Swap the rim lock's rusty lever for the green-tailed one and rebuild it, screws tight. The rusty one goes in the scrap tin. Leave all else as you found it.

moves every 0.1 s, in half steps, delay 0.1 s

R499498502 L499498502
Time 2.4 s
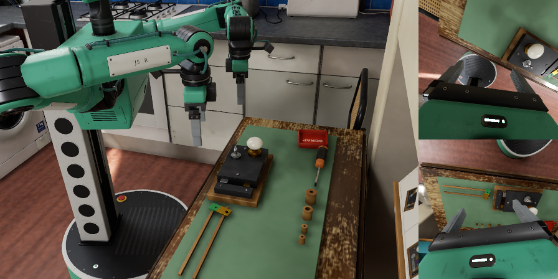C531 R492618453500600500506500600110e408565412 L521634538500600500494500400110e518589630

B501499495
B504495481
R497498501 B508489463
B510485448
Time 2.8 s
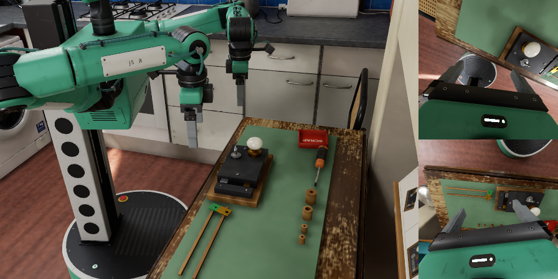C531 R487618446500600500511500599110e401565409 L521634529500600500489500401110e523589621

B512482439
B512481436
B512483441
B510486450
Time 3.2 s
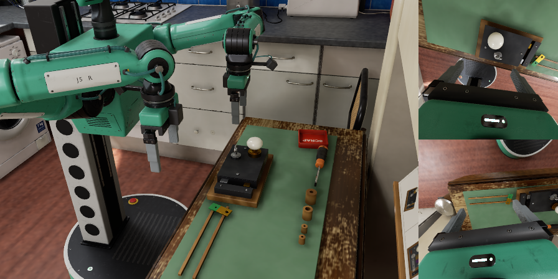C531 R468619423500600501529499596110e377565403 L517634499500600501471501404110e535589590

B507491465
B503496484
hold
hold
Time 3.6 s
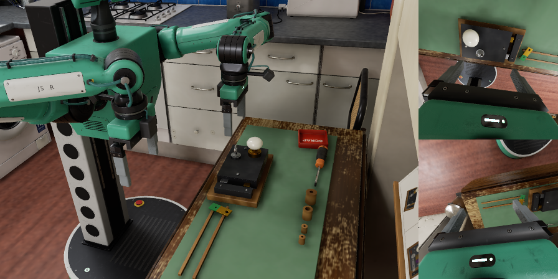C531 R461618417500600501535499594110e369565403 L514634489500600501465501406110e539589579

hold
hold
hold
L498498503
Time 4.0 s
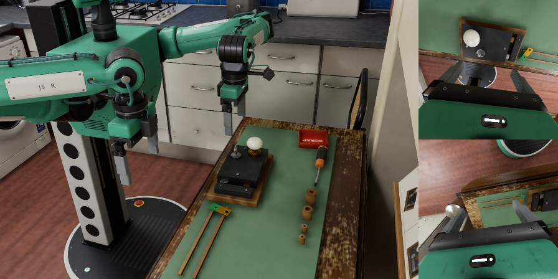C531 R461618417500600501535500594110e369565403 L514634489500600501465501406110e538589579

hold
hold
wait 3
R497498501
R496498500
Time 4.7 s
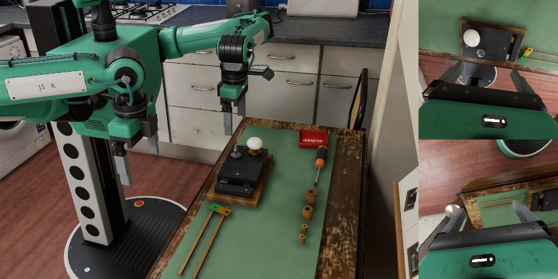C531 R461618417500600500535500594110e369565403 L514634490500600501465501406110e538589579

R492498497501498498500
R490498496501496498500e491508499
R487498494501496498500e487506501
R487498494501496498500e485508502
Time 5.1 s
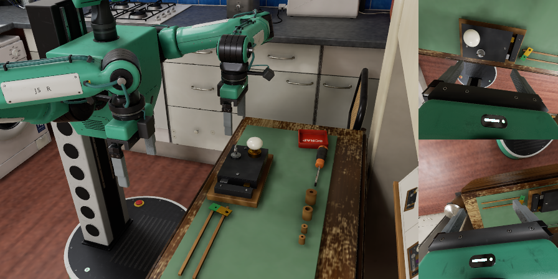C531 R459618416501600501533498594110e366567402 L514634490500600501465501406110e538589579

R485500493502496497500e484516499
R484500492502494497500e484518499
R482502491504492498500e482520498
R482504491504492498500
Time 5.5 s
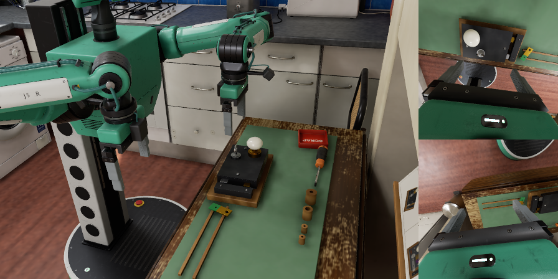C531 R457619414503600503529496596110e363570403 L514634490500600501465501406110e538589579

R484504492504492498500
R483504494503490495500
R484506495503488495500
R484508495505486496500e487536494
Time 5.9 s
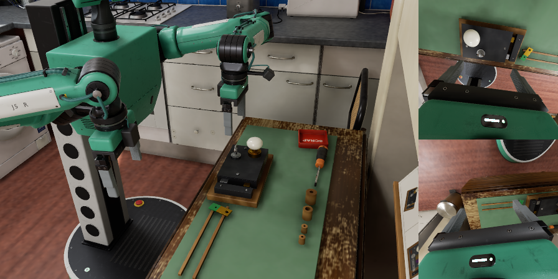C531 R453620412505600507522492597110e359576402 L514634490500600501465501406110e538589579

R486510496505484496500e489544491
R489512498506482494500e492546490
R492510502506482494500e494542491
R493510503505480496500e500544488
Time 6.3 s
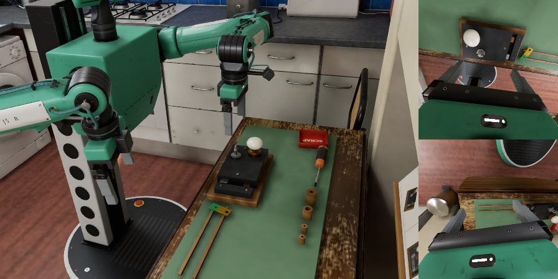C531 R451623411508599513508486599110e355586401 L514634490500600501465501406110e539589579

R497512505503478495500e503546488
R500512507504476493500e506548487
R502512508504474493500e510544488
R505510510502472494500e514544485
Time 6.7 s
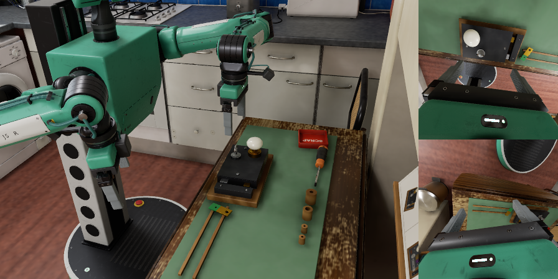C531 R451626411510598517493483598110e355593399 L514634490500600501465501406110e538589579

R509510513502472494500e519538486
R512508515502470494500e524536484
R513504513500470496500e527530484
R515502514499468494500e530526483
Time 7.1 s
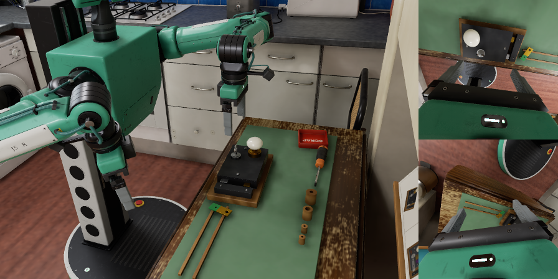C531 R453628414510597521468483593110e359602396 L514634490500600501465501406110e538589579

R515502517499468494500e531522484
R515500517497468493500e531518484
R516496515496470495500e530512486
R516494515495470497500e533506485
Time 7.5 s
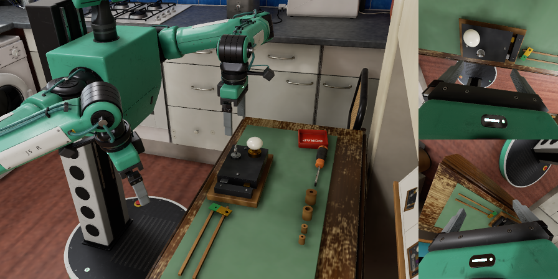C531 R457629416509597522446486583110e365606393 L514634490500600501465501406110e538589579

R516492515493468496500e536504487
R515492514492470497500e534502488
R513490513492472497500e534500491
R513488513492472497500e534498491
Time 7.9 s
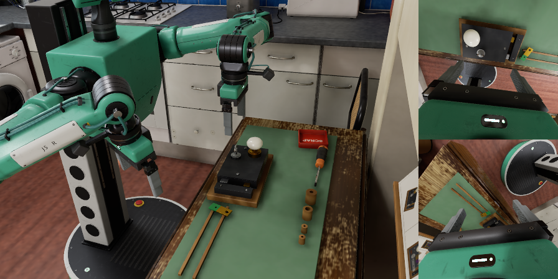C531 R461627419506598519429492570110e372606391 L514634490500600501465501406110e539589579

R510486511491472499500
R511486509491474499500
R509486508491478499500
R507486507490478501500e513466499 Le498502499
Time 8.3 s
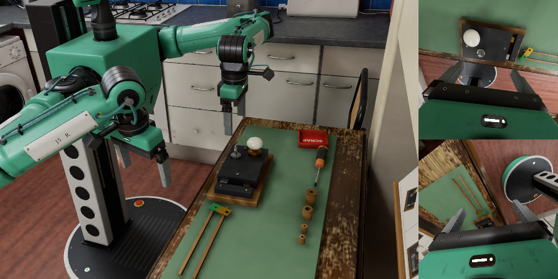C531 R463625420504599514418496556110e377606389 L514634490500600501465501406110e539589579

R504486505490480501500e511458502
R504482505490478501500e509458501
R502478504487476501500e513456501
R503476502487478501500e514464500
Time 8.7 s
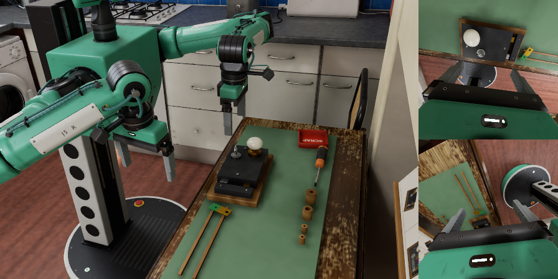C531 R464624421503600510412498547110e380603389 L514634490500600501465501406110e538589579

R502482501490482501500e509472501
R501488503492486502500
R499488502494490501500
R499490502494492501500
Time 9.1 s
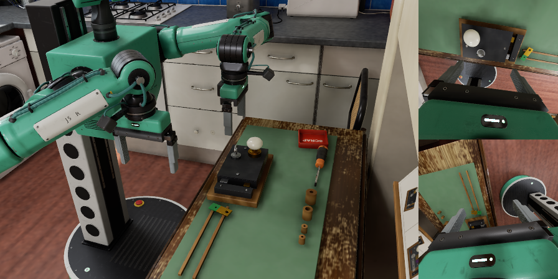C531 R465620421500600502406500535110e383597389 L514634490500600501465501406110e538589579

R499492502496494500500
R499494502497496501500e502490501
R499494502e502490501
Re502492501
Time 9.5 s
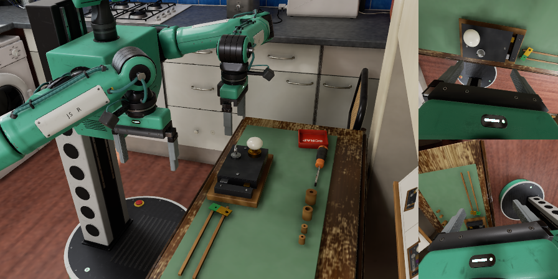C531 R465619421500600500405500531110e383595389 L514634490500600501465501406110e538589579

hold
hold
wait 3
R497496505
hold
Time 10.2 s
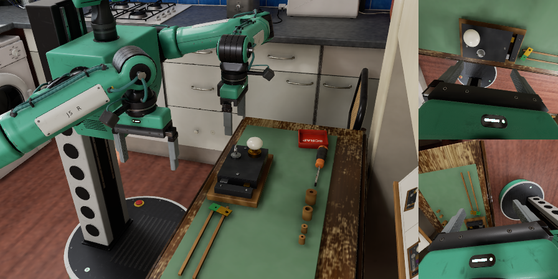C531 R465619421500600501405500532110e383595389 L514634490500600501465501406110e538589579

hold
hold
R508502514498498499460 L502496515500506500500
R519508526498498499460 L505494534500512500500
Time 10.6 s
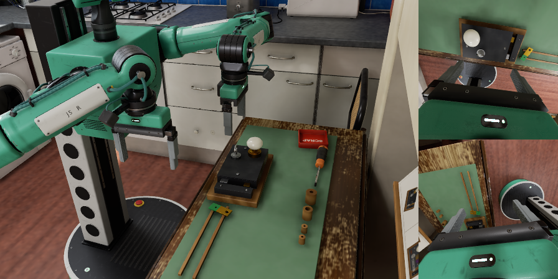C531 R465619421500600500405500531110e383595389 L514634490500600501465501406110e538589579

R536514549500500500463 L509490560500520500500
R551520565 L514486582500530500500
R561524576 L517484596500536500500
R563526580 L517484601500538500500
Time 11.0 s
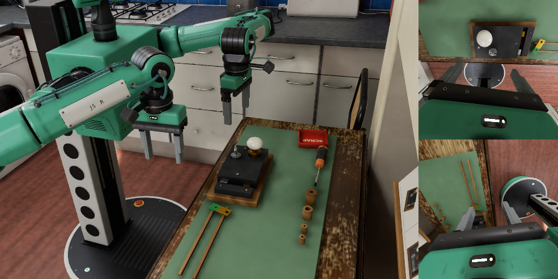C531 R475624434500600500405500531065e396587389 L517632506500600501446500416110e542591595

R562528582e593454514 L516482602500540500500e503504599
R563528580e597458519 L516482602500540500500
R563528580e601462524 L516482605500538500500e488490606
R565528581e604468530 L517484603502538501500e482482607
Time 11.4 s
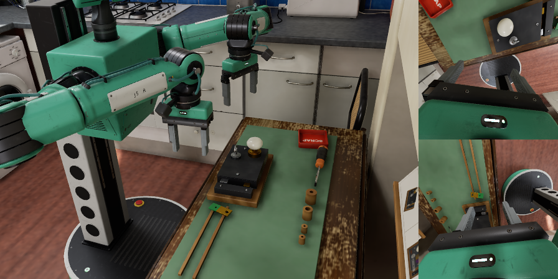C531 R488629449500600500405500531065e411580391 L521629525500600500426500433110e542591611

R563528580e603474535 L517482603502538501500e478494602
R564528578e605480540 L516482602500540500500e475510600
R564528578e603486546 L517484603500540500500
R563526580e600492551 L518484602501538498500e461504599
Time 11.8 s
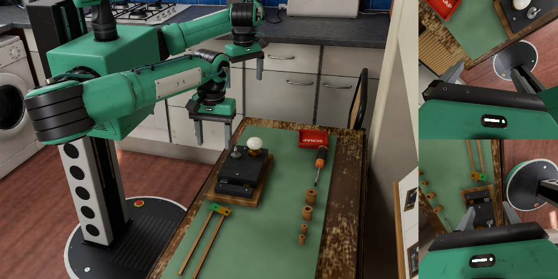C531 R503637467500600500405500531065e439573401 L525625549500600500408500460110e536591639

R563526580e598496555 L516482602501538498500e451494599
R563528580e595500560 L516482602500538500500e449502596
R562528577e591504565 L517482601502540501500
R563528576e584510565 L517484601503540499500
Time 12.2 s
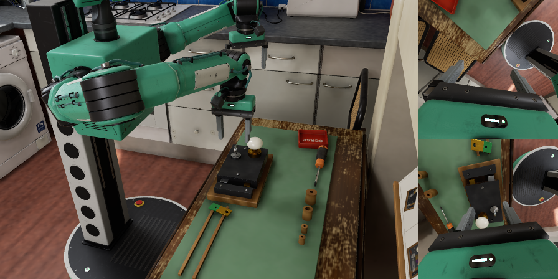C531 R516642482500600500405500531065e455572411 L529622568500600500401500484110e527591656

R560526573e577512565 L516482598501538498500
R554524568e569516563 L515482600500538500500
R541518552e550514548 L514482597500538500500
R526510530e530510531 L514486587501534498500
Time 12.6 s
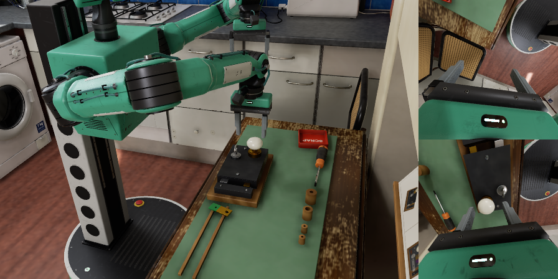C531 R529648499500600499405500531065e473575427 L534618592500600499401500516110e512597677

R509504513e515506514 L510488563501526498500
Re505504503 L504492538503516499500
L502496515502508501500
R499500497 L500498504
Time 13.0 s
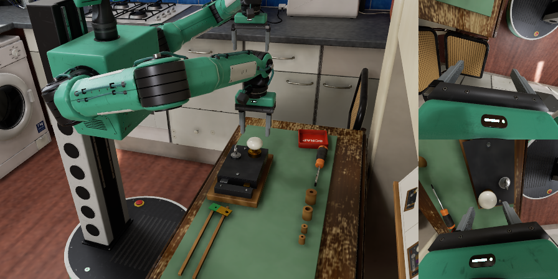C531 R531649500500600499405500531065e475575428 L535617602500600500404500529110e506598682

hold
L497498498501500498500
hold
hold
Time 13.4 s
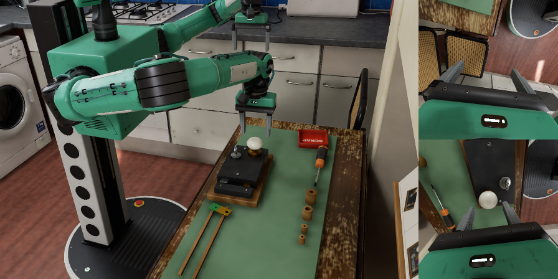C531 R531649500500600499405500531065e475575428 L536617602500600500404500530110e505599682

R497498498 L497496498
R496498495 L495494497
hold
R498498496
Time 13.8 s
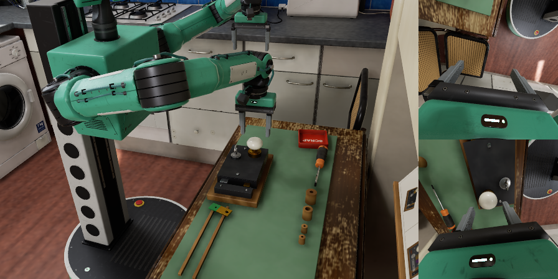C531 R531649500500600500405500531065e475575428 L535616602500600500404500530110e506598682

hold
hold
R497508498
R495520497502500501500
R496536495
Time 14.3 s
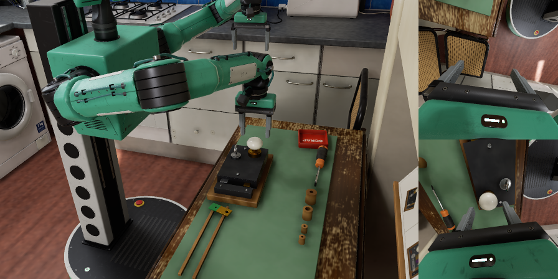C531 R531651500500600500405500531065e475577427 L535617602500600500404500530110e506598682

R496546495e507522497
R498540496e510518504
R498526499
hold
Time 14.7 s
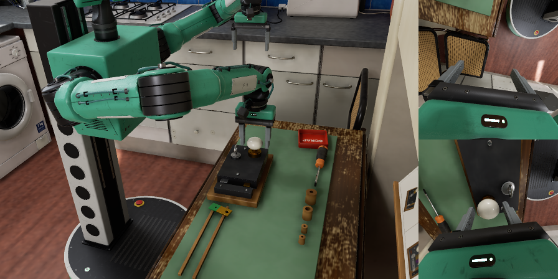C531 R531659499500600500405500531065e476580427 L535617602500600500404500530110e506599682

hold
R498498499
R498498499500500500460
R498498499500500500460
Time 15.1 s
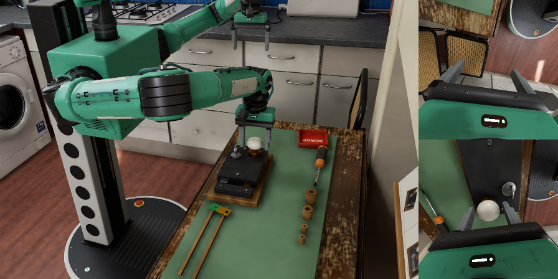C531 R530660499500600500405500531064e476581427 L535617602500600500404500530110e506598682

R497498501500500500460
R497498501500500500490
R498498499500500500490
R498498499500500500490
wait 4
R497490498
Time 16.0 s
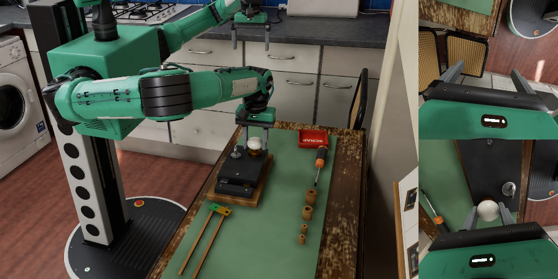C531 R531660499499600500405499531047e477581427 L535617602500600500404500530110e506598682

R497478498
R498458499
R499444497
R509444486e488476497
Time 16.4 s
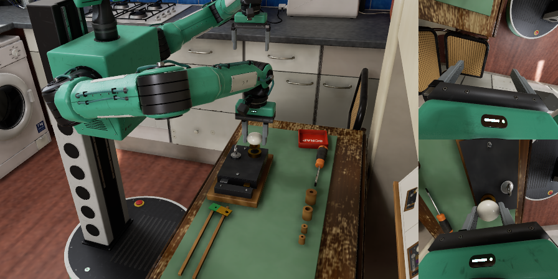C531 R531654499499600500405499531047e476579427 L535617602500600500404500530110e506599682

R518452471e487482494
R535472451e490500489
R552488433e494512487
R562500421e499520487
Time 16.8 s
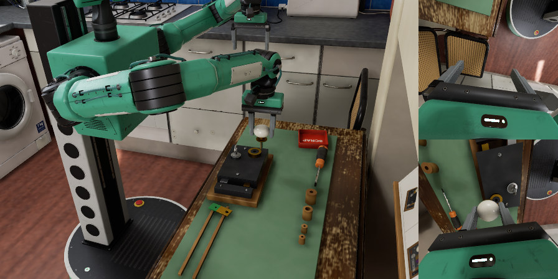C531 R536646492499600500405499531047e473575426 L535617602500600500404500530110e506599682

R563502415e500522488
R562504416e504524493
R564504417e509522501
R564504417e513524506
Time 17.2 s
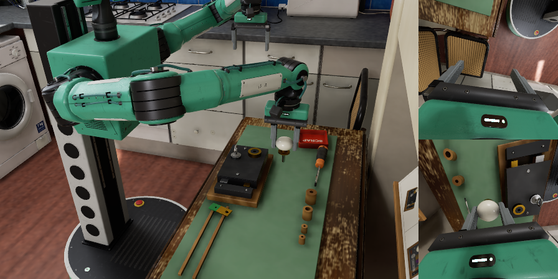C531 R550647474499600500405499531047e473580423 L535617602500600500404500530110e506598682

R562506421e517524511
R553514432e519528512
R541522446e520530513
R522526469e515524510
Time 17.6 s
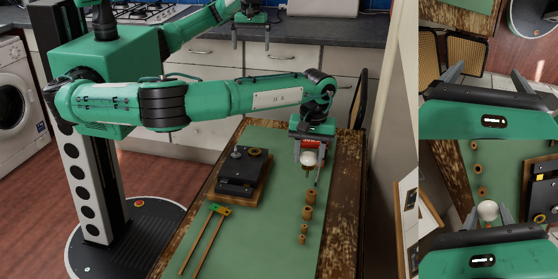C531 R564651457499600500405499531047e477586425 L535617602500600500404500530110e506598682

R507522488e510516506
R499512497501500498500e505508503
hold
hold
